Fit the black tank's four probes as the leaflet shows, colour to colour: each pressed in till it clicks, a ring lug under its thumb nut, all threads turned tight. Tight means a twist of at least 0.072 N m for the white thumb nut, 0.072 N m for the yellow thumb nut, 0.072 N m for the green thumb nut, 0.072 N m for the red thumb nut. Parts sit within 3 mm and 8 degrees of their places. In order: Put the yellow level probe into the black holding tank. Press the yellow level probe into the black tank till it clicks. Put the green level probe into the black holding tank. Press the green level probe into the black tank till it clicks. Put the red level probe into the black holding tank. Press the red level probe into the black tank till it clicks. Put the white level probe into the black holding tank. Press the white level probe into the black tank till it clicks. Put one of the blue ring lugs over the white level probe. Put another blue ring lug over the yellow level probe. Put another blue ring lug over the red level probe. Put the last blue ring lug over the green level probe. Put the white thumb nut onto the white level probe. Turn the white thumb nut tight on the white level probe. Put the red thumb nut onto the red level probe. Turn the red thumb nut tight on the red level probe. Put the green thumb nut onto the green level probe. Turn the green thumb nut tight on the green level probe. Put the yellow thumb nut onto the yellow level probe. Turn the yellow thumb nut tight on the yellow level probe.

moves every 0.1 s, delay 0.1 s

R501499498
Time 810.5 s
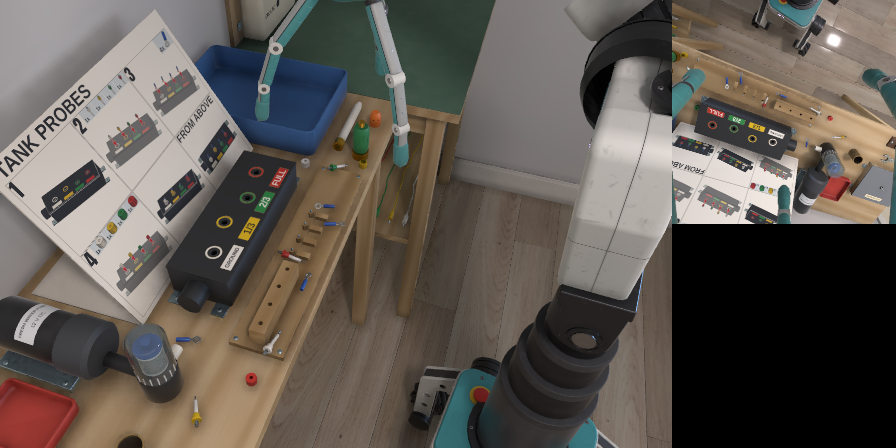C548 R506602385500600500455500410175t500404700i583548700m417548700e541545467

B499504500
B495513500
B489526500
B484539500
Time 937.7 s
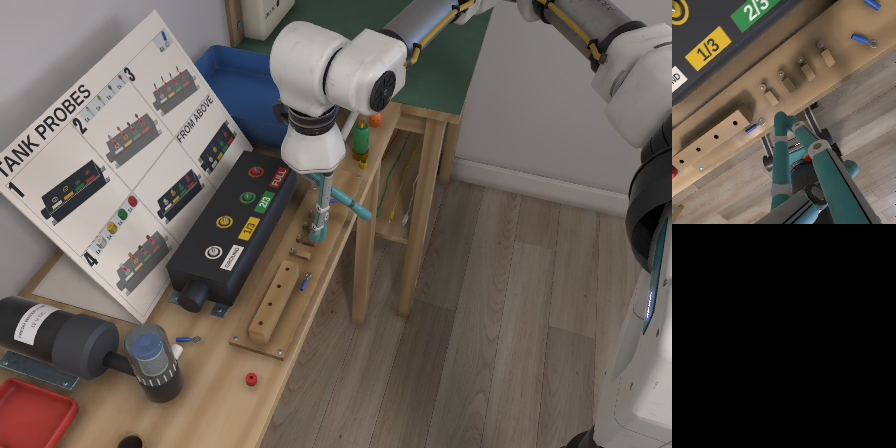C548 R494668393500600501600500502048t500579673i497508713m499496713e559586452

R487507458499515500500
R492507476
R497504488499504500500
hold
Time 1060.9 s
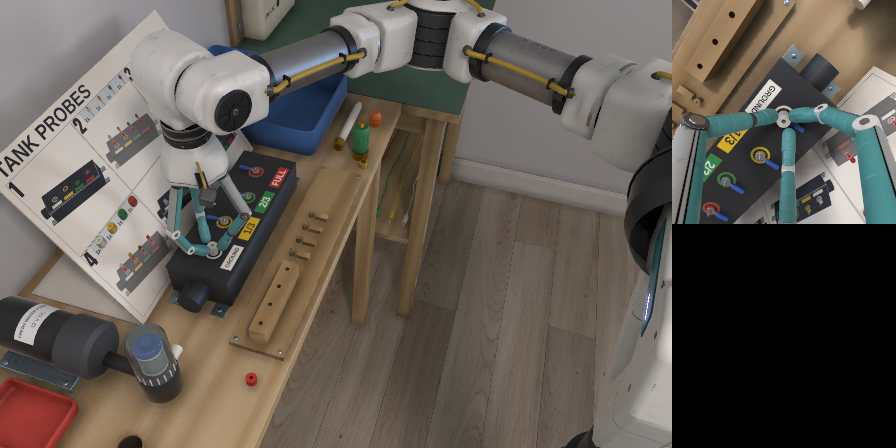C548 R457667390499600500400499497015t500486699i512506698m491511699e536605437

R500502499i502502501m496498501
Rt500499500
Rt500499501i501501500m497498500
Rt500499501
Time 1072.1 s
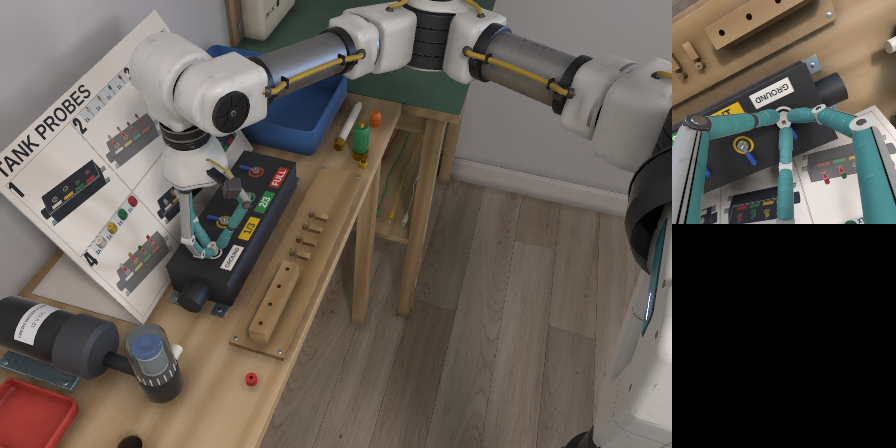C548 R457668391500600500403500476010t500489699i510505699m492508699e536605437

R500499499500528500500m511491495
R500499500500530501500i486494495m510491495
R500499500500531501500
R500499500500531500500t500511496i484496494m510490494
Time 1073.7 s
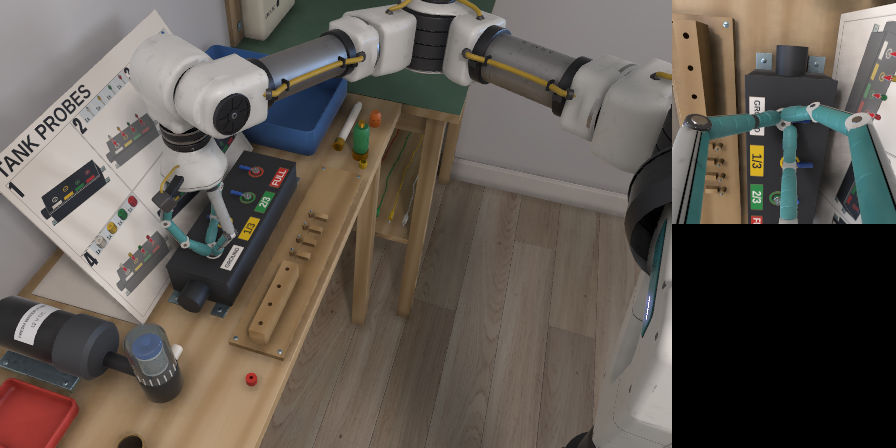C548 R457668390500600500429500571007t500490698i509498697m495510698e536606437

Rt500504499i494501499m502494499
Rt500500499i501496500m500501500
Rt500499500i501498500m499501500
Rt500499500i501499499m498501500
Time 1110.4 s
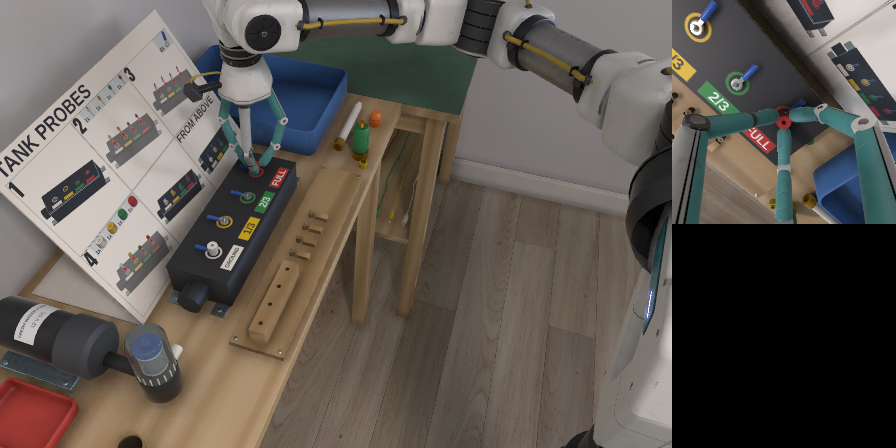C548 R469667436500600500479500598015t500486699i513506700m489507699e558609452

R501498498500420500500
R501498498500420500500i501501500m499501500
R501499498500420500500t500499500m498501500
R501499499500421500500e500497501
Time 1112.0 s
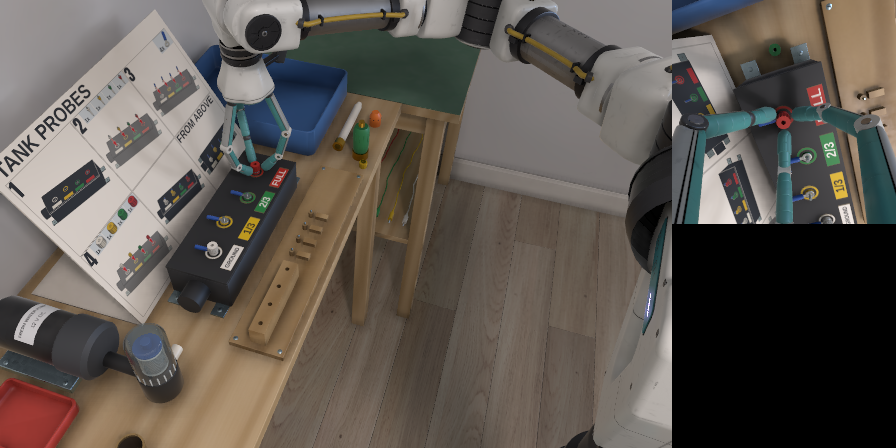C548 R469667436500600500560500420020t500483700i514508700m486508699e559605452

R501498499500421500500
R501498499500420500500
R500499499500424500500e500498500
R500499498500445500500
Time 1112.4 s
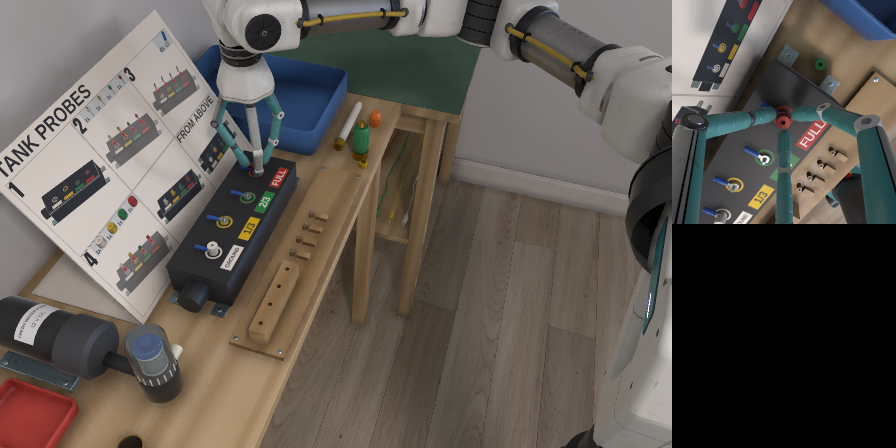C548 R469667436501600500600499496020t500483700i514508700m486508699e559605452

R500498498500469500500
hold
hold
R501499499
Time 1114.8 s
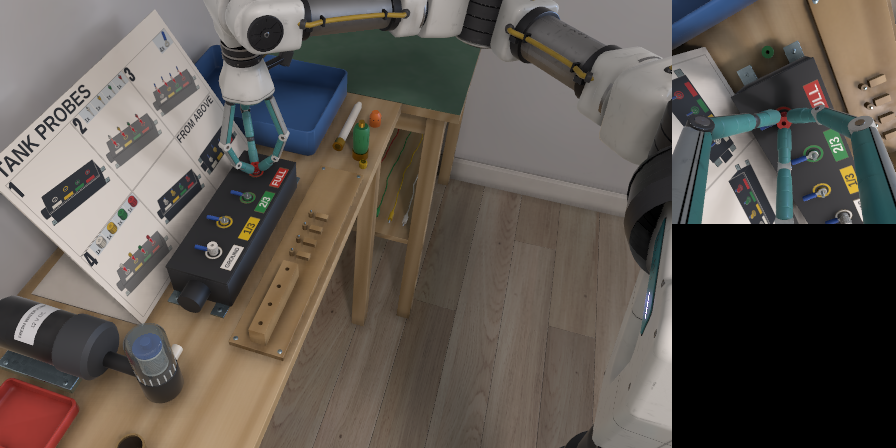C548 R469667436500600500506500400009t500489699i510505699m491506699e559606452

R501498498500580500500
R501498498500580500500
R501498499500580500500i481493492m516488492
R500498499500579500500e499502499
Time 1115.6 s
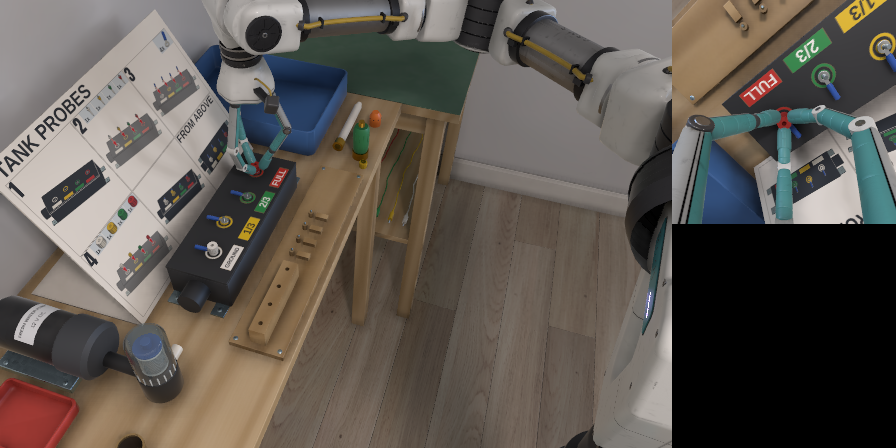C548 R469667436500600500401500516009t500489699i509505699m490506699e559608452

R501498499500580501500
R501498499500580500500
R501498499500580500500e500501500
R501498499500580500500
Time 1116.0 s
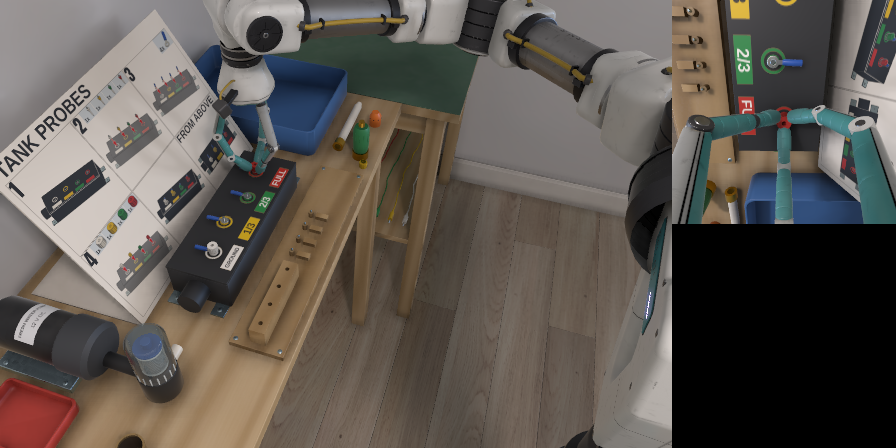C548 R469667436500600500451500587009t500489699i509505699m490506699e559609452

R501497499500579500500
R501497499500579500500
R501497499500579500500
R501498499500567500500e499504499
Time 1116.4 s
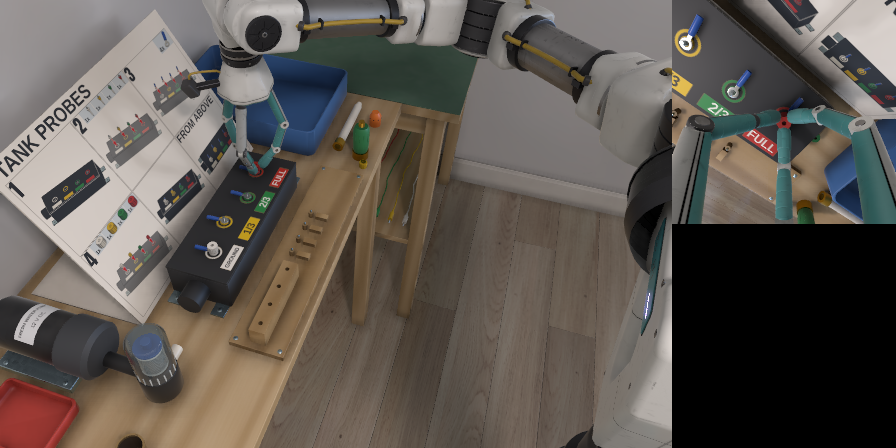C548 R469667436500600500536500593009t500489699i509505699m490506699e558610452

R501498498500543500500
hold
hold
hold
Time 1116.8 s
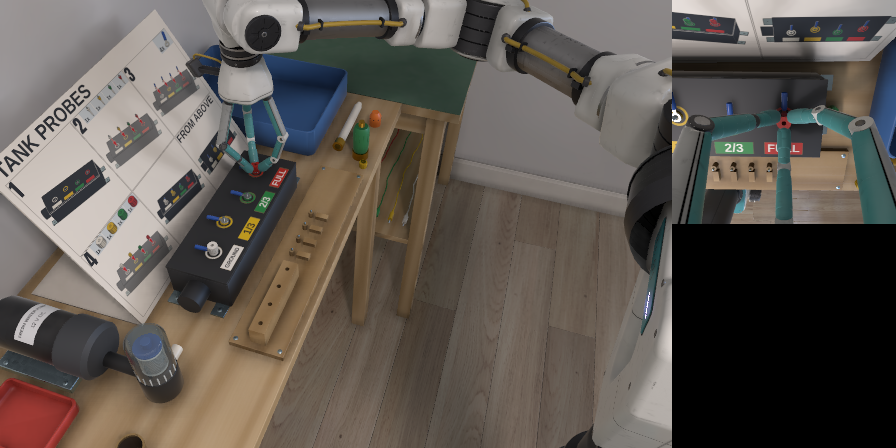C548 R469668436500600500576500566009t500489699i509505699m490506699e559610452

hold
R501497498501476500500t500510497i486495495m513491494
R501497498501452500500t500503499i495498498m504497498
R501497498500433500500t500499500i501500500m500501500e501496501
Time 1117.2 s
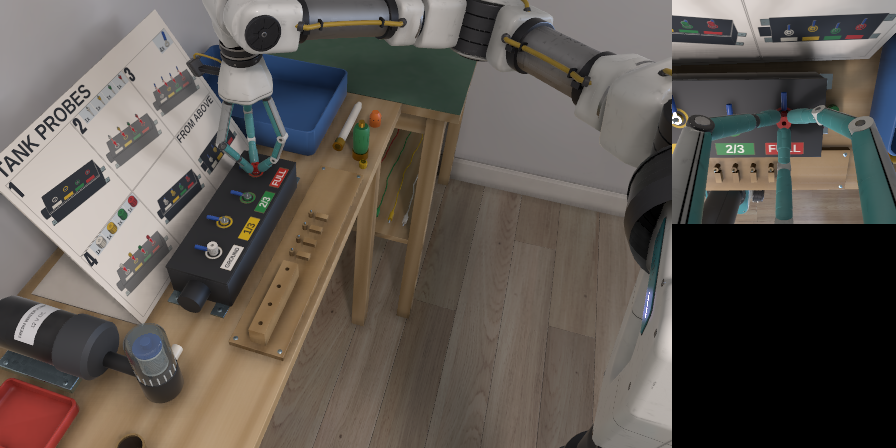C548 R469667436500600500568500573009t500489700i509506699m490505699e558610452

R501498499500427500500t500499500m499502500
R501498499500425500500t500498500i502499500m499502500
R501498499500424500500t500498500i502500500m499502500
R501499499500424500500t500497500i503501500m498502500e502496501
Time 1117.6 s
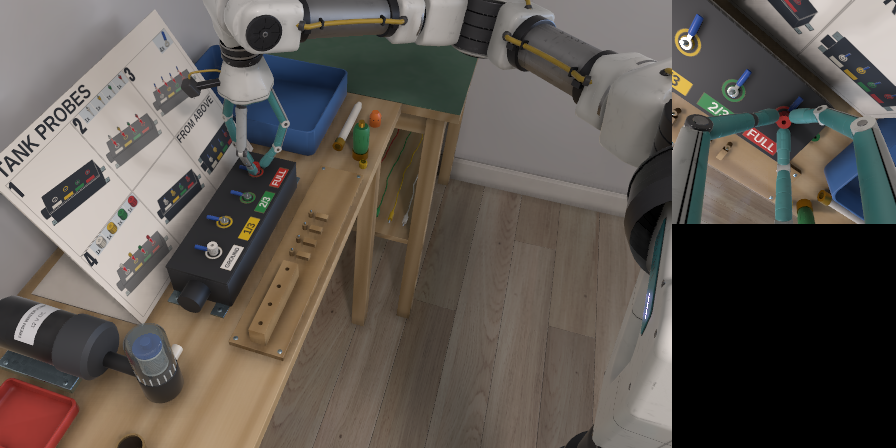C548 R469667436500600500494500600014t500487700i511507700m488507699e559609452

R501499499500424500500m498501500
R500499499500424500500
R500499498500424500500
R500499498500424500500e500497500
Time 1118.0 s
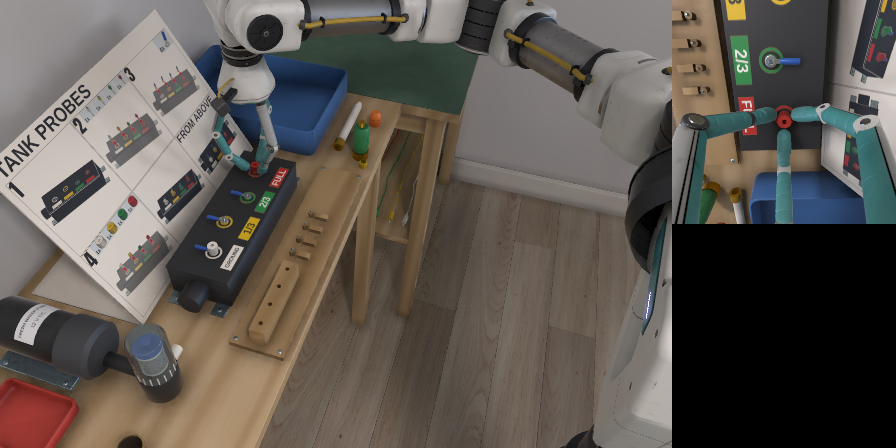C548 R469667436500600500421500561019t500484700i514508700m486508699e559608452

R501498498500424500500
R501498499501424500500
R501498499501424500500
R500499499501424500500e499498500
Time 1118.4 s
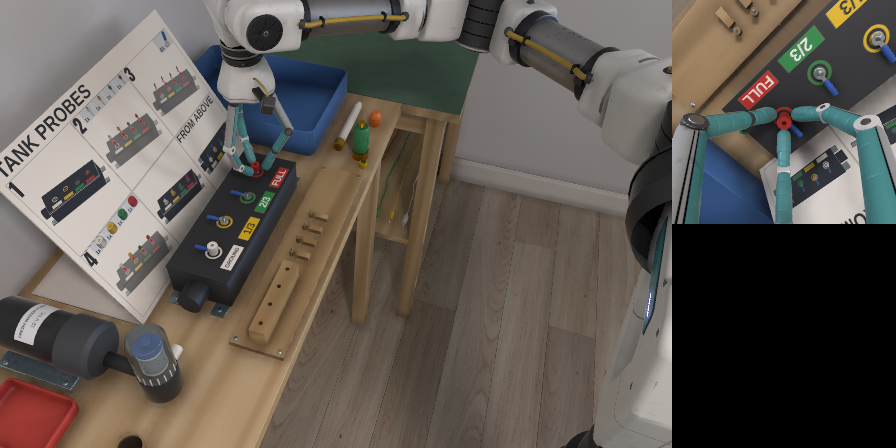C548 R469667436500600500402500480019t500484700i514508700m486508699e559607452

R500499499500424500500
R500498499500424500500
R501498499500424500500e499498500
R501498499501424500500
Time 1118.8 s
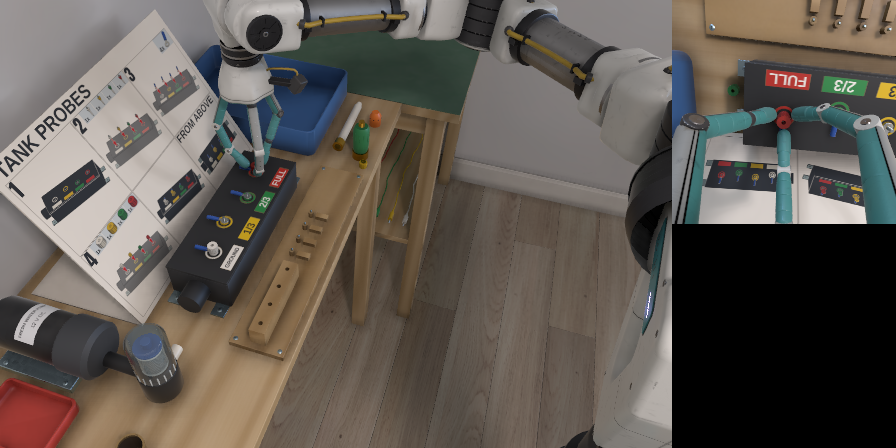C548 R469667436500600500450500413019t500484700i514508700m486508699e559606452

R501499499501424500500
R501499498501424500500e499498500
R501499498500424500500
R500498498500424500500
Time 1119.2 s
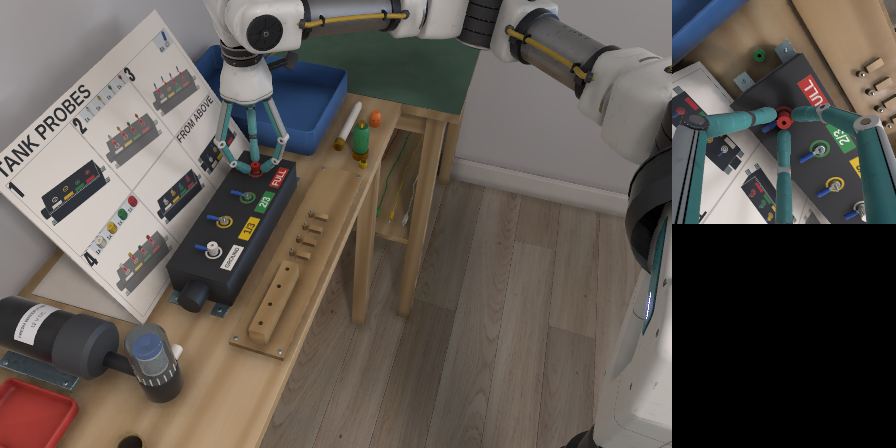C548 R469667436500600500533500405019t500484700i514508700m486508699e559605452

R500498499500424500500e500497500
R500498499500424500500
R500499499500428500500
R501499498500448500500
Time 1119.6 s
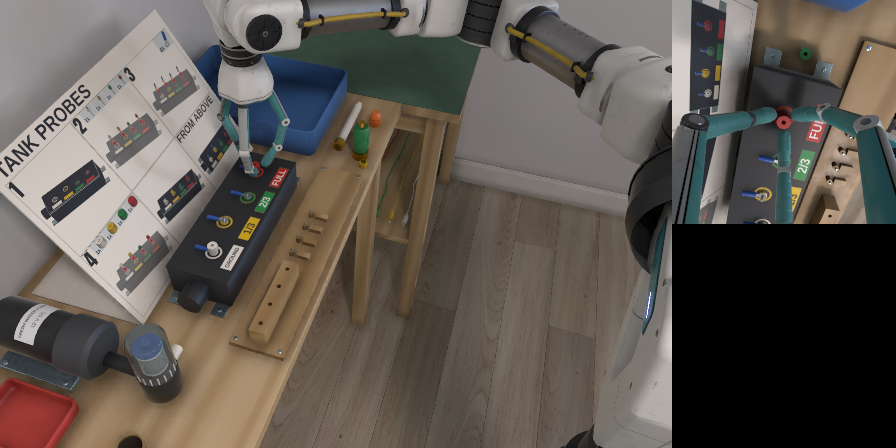C548 R469667436500600500593500462019t500484700i514508700m486508699e559605452

R501499498500471500500
hold
hold
hold
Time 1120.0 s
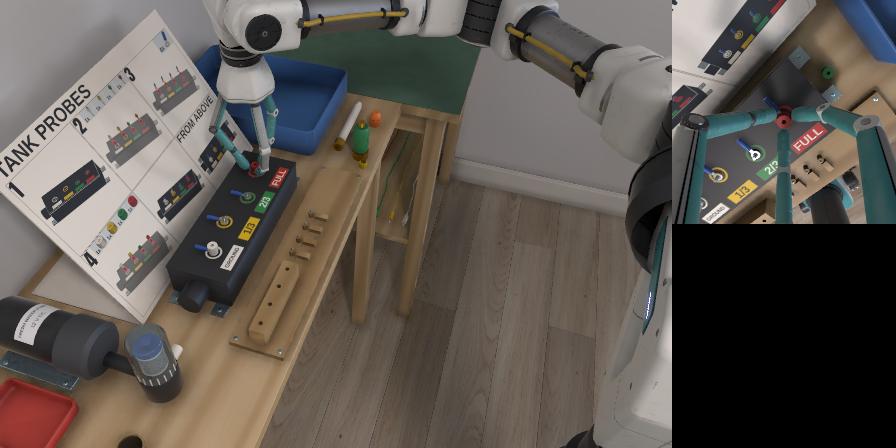C548 R469667436500600500600500496019t500484700i514508700m486508699e559605452

hold
Rt500506500i495497500m504498500
hold
Rt500506500i495497500m504498500
Rt500501499i499499499m504498500
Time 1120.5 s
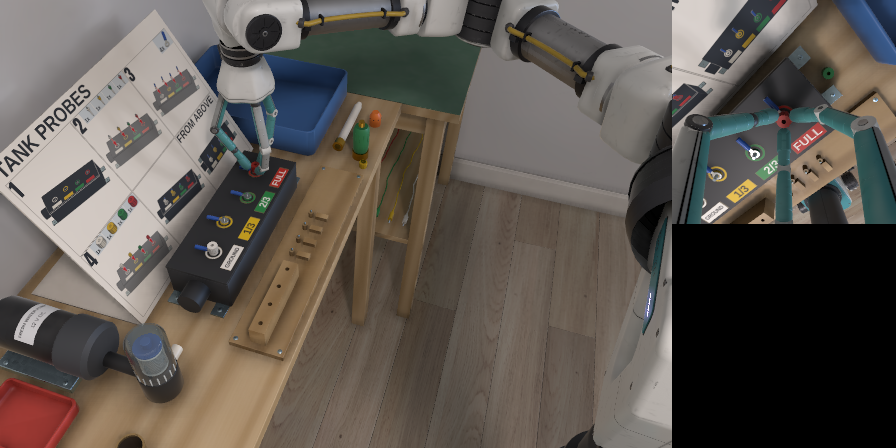C548 R469667436500600500600500497012t500488701i511507700m489506700e559605452

Rt500503499i498498499m501500500
Rt500508497i491495496m507496497
Rt500513495i485491494m512493494
Rt500512496m512493495
R501498499501512500500i487491495
R500498499501535500500e500499500
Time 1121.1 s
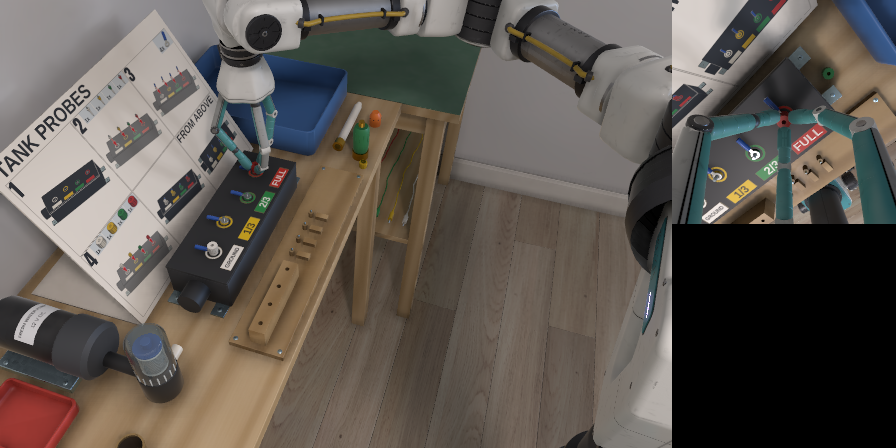C548 R469667436500600500600500496009t500489699i509507700m491506699e559605452

R500498499500557501500
R500498499500570501500
R501498499500574501500t500512496i486491494m511491495
R501498499500575500500t500513495i484490493m512489494e500501500
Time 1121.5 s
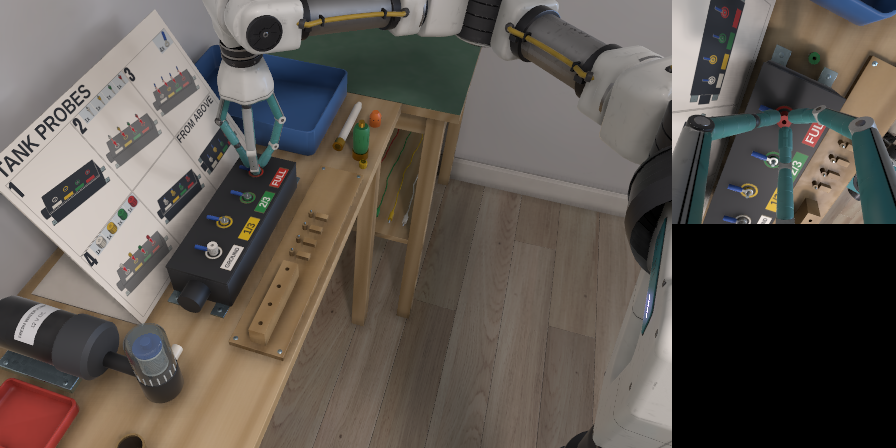C548 R469667436499600500580500440009t500489699i510506700m492507699e559605452

R501498499500576500500t500514495i483489492m514488493
R501498499500576500500t500515495i482489492m515488493
R501498499500576500500
R501498499500576500500e499502499
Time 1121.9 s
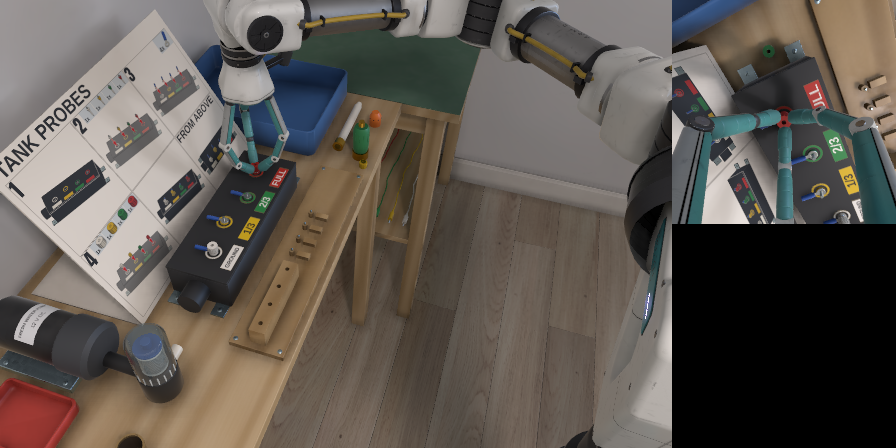C548 R469667436500600500508500400009t500489699i509506699m491506699e559606452

R501498499500576500500
R501498499500576500500
R501498499500576500500
R501498499500576500500e500502500
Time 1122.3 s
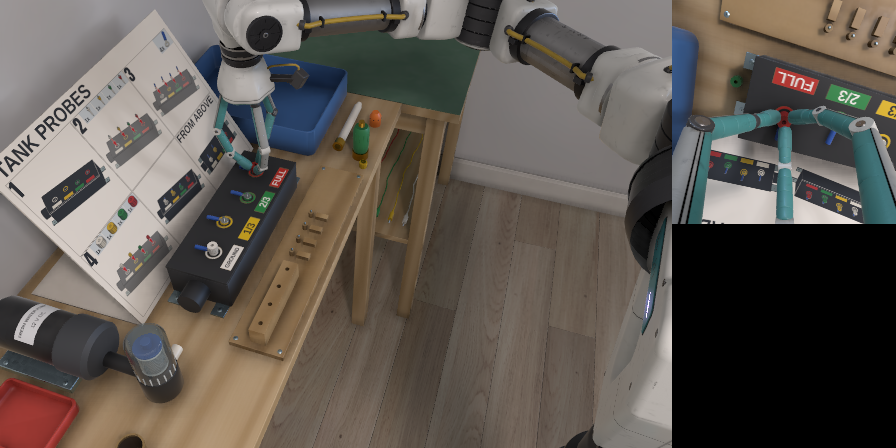C548 R469667436500600500431500428009t500489699i509506699m491506699e559607452

R501498499500576501500
R501498499500576501500i483487492m515487492
R501498499500576501500
R500498499500576500500e499502499
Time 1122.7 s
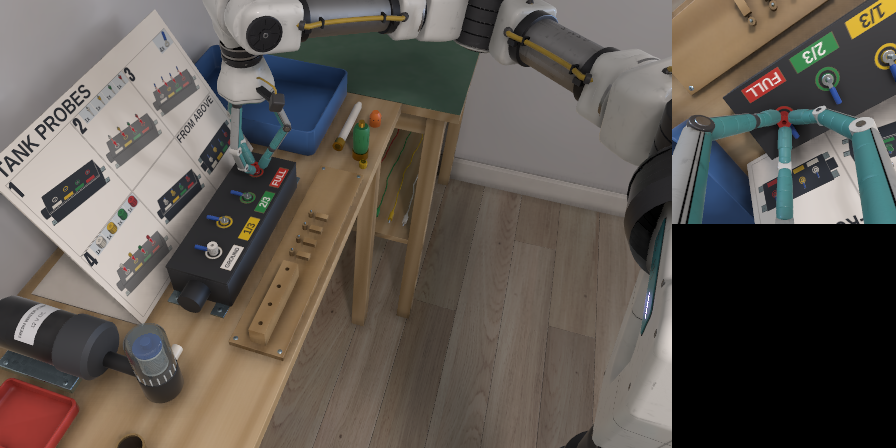C548 R469667436500600501400500505009t500490699i509506699m492506699e559608452

R500498498499576500500
R501498498500576500500
R501498498500576501500
R501498498500576500500e499504499
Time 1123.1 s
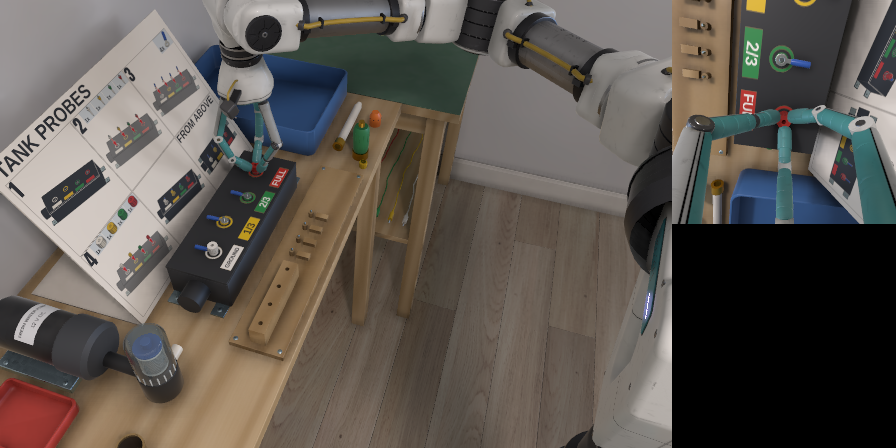C548 R469667436500600500438500578009t500489700i510506699m492506699e559609452

R500498498500576501500
R500498499500576500500m514486493
R500498498500576500500t500513496i485491494m511488495e499502499
R500498499500576500500t500511496i487493495m508489495
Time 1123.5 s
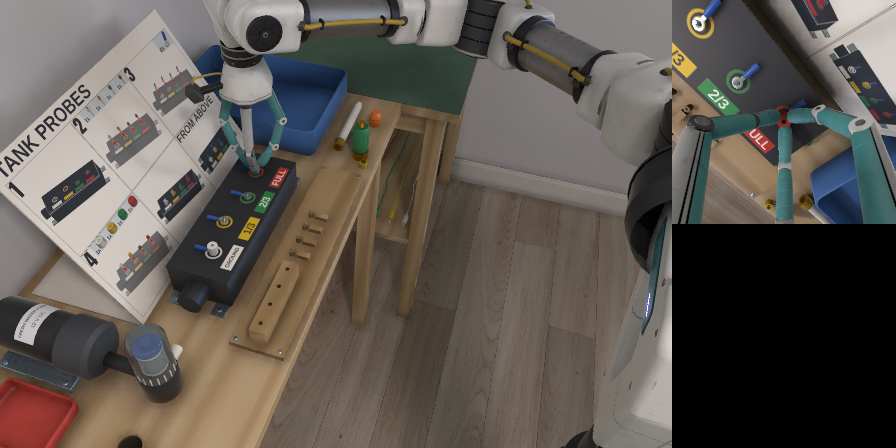C548 R469667436500600500518500598009t500489700i510505699m492506699e559610452

R500498498500563501500
R500498499500541501500t500513495i484493494m509486494
Rt500514495i481493493m511485494
Rt500515495i478493492m513487494
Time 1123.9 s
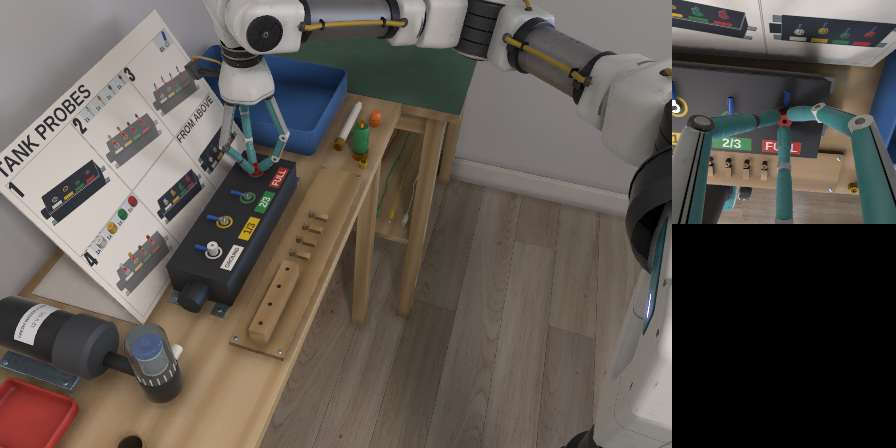C548 R469667435500600500574500568009t500489699i512503700m491505698e559610452

hold
Ri478494492m513487493
R500498500501496500500t500511496i484495494m510490495
R500497500501475500500t500503499i494498498m503497498
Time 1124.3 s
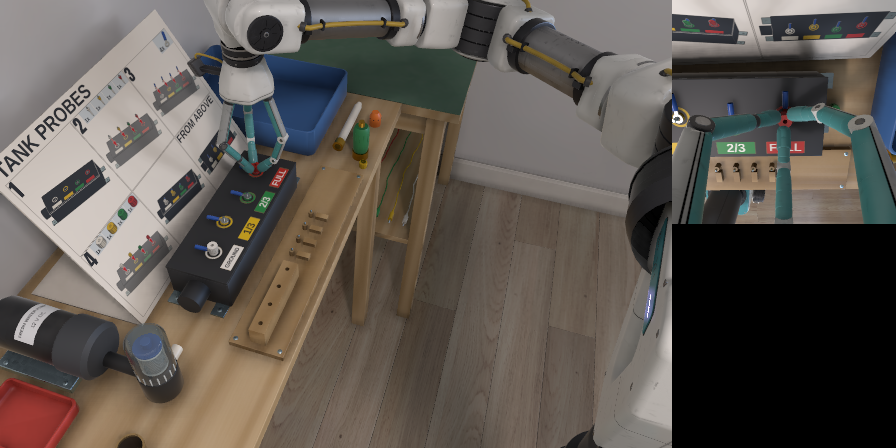C548 R469667435500600500576501565008t500490699i511504700m491505699e559610452

R500496500501452500500t500499500i501500500m499500500
R500496500501433500500t500499500i501500500m499501500e500494501
R500497499500425500500t500498500i502500500m499501500e500494501
R501498499500422500500t500498500i502500500m500502500
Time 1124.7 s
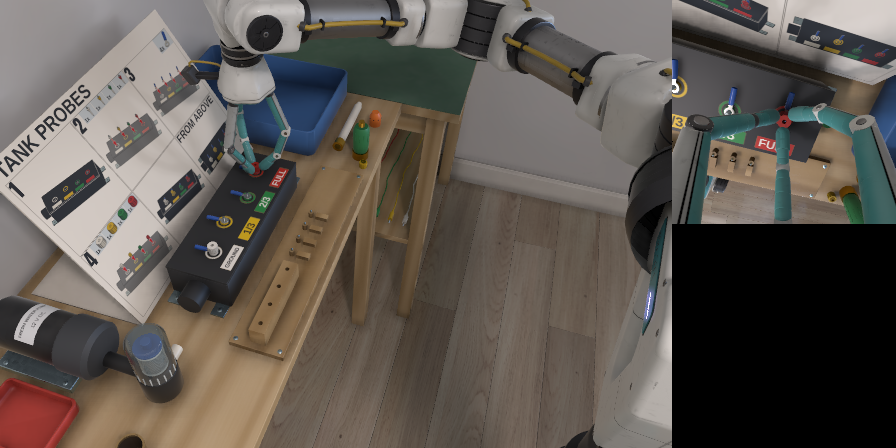C548 R469667436500600500534500594013t500488700i513505700m488505699e559609452

R501499499500422499500t500496500i504502500m498502500
R501499499501422500500t500497500
R500499499501422500500i502502500e499497500
R501498499500421500500i499501500
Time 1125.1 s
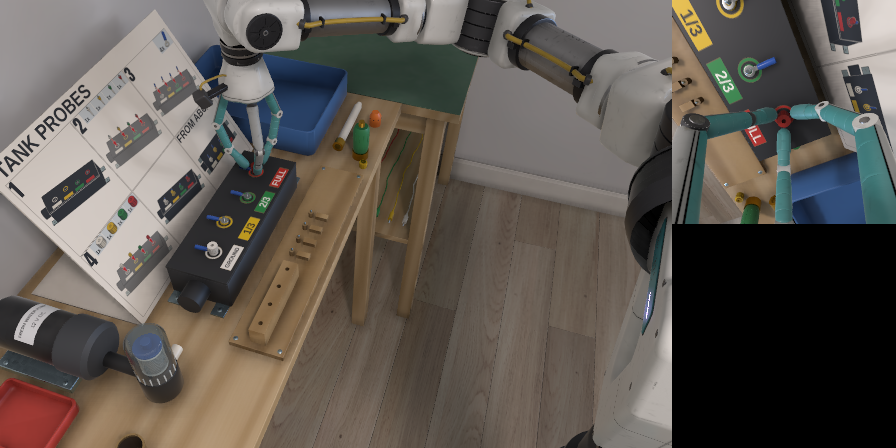C548 R469667436500600500449500586020t500484700i516506700m487507699e559608452

R501498499500421499500
R501499498500421499500i498501499e500496500
R500499498501426500500
R500500498500446500500
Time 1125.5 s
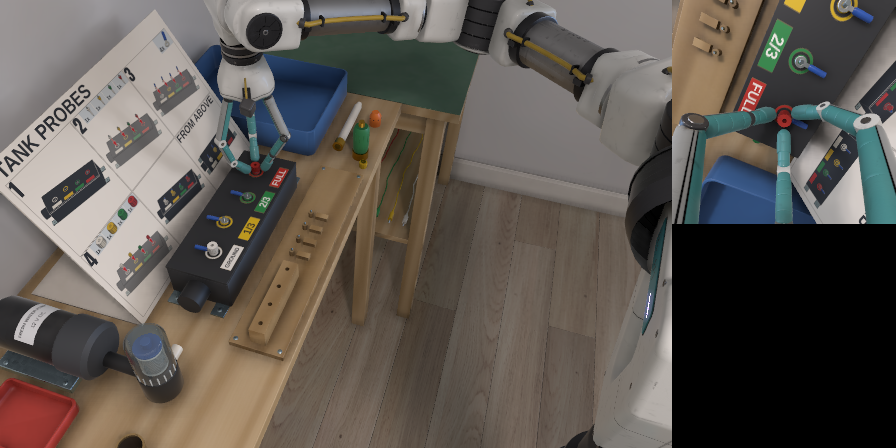C548 R469667436500600500401500516019t500484700i514507700m486508699e559607452

R500501499500470500500
hold
hold
hold
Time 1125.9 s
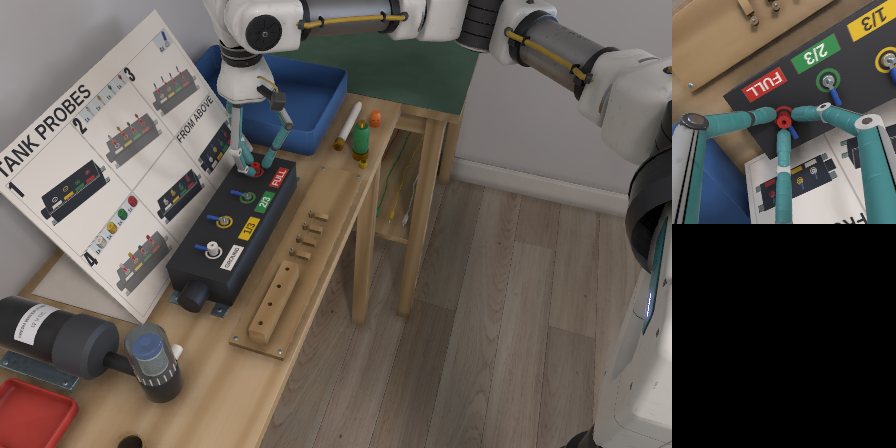C548 R469668436500600500402500479019t500484700i514508699m486508699e559607452

hold
Rt500503500i498499500m502499500
Rt500506500i496498500m504498500
hold
Rt500506500i496498500m504498500
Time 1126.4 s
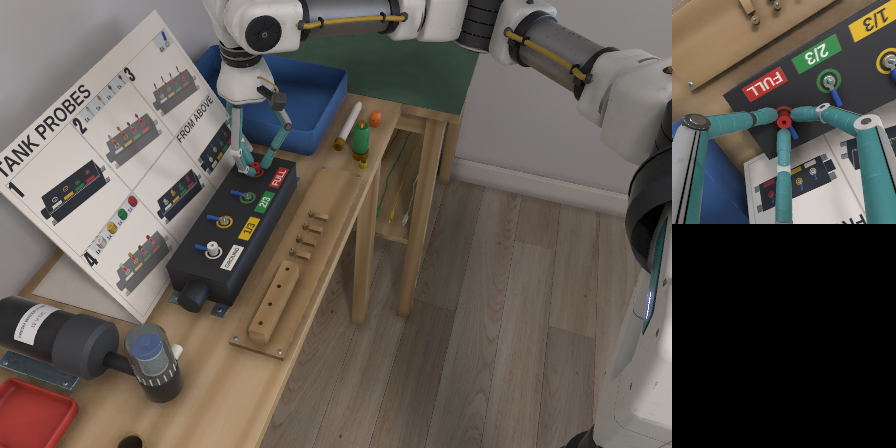C548 R469668436500600500402500479013t500487700i512507699m489506699e559607452

Rt500502499i499500500m501500500
Rt500508497i492496497m508495497
Rt500513494i485491493m516491493
Rt500518493i480488490m521487490
R500498498500501500500
R500498499500509500500t500516494m520490491
R499498499500519500500i481488491
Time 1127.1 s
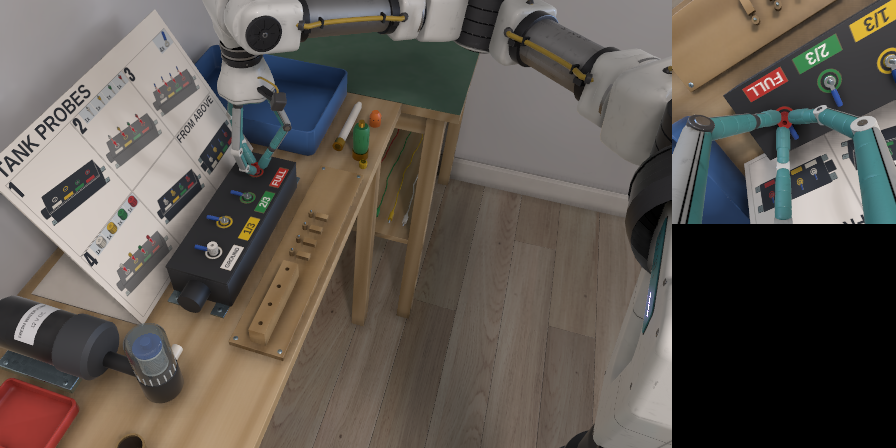C548 R469668436500600500402500482008t500490699i510506699m491504699e559607452

R499498499500527501500
R499498499501530501500
R500498499500531501500
R500498498500531500500i478492492m516489493e500499500
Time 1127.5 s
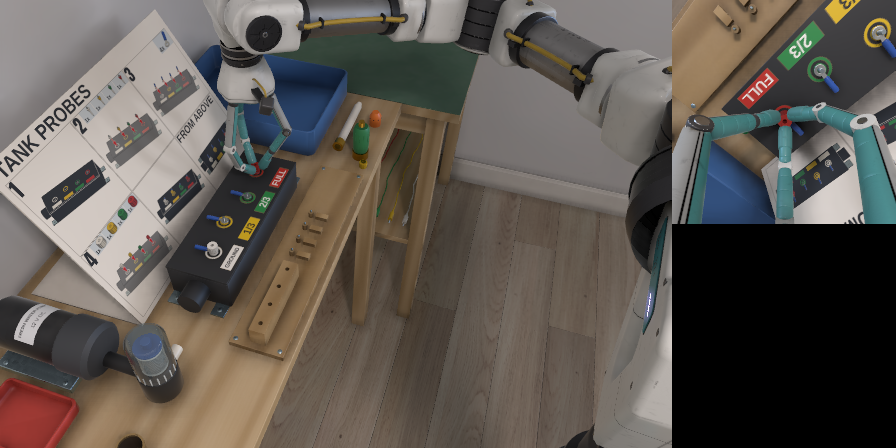C548 R469668436500600500401500512008t500490699i512503699m494506698e559608452

R500498498500531500500
R500498498500531500500i476494491m513487493
R500498498500531500500i475495491m513485493
R500498499500531500500
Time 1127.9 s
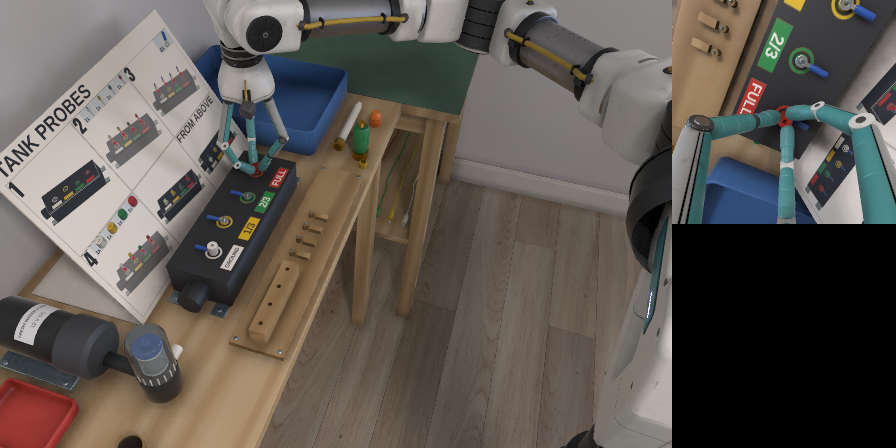C548 R469668436500600500411500545008t500490699i512501699m494508699e559608452

R500498499500532500500i476498491m513483492
R500498500500530501500i475499491m512481491
R500498500500522501500i475501491m512480491
Rt501516494i475502492m511479492
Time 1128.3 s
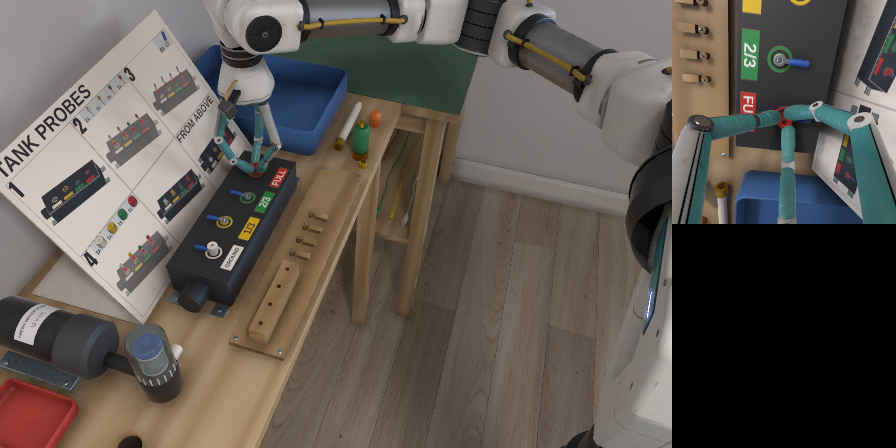C548 R469668436500600500430500571008t500490699i511500698m494509699e559609452

R500498500t501516494i474503492m511478492
R500498500501502500500t501516494m510477491
Rt501516494i474504491m510476491
hold
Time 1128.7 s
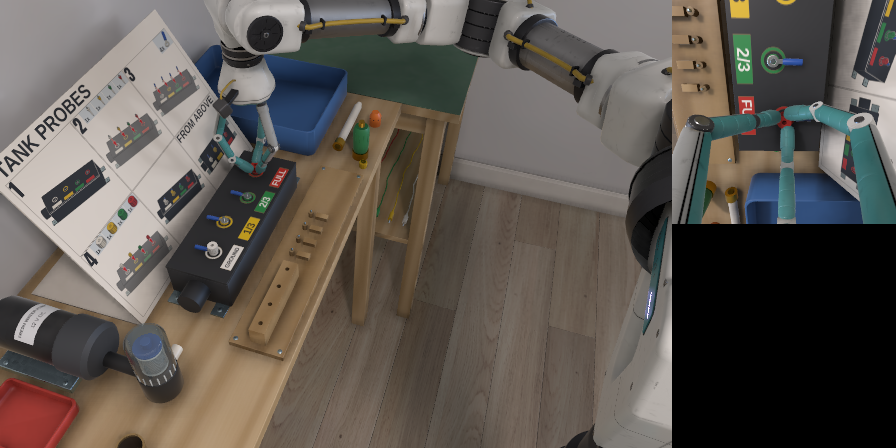C548 R469668436500600500433500574008t500490699i511501698m493508699e559609452

hold
Rt500508497i488499496m507490496
Rt500501500i500499500m501500500
Rt500499500i501500500m499501500
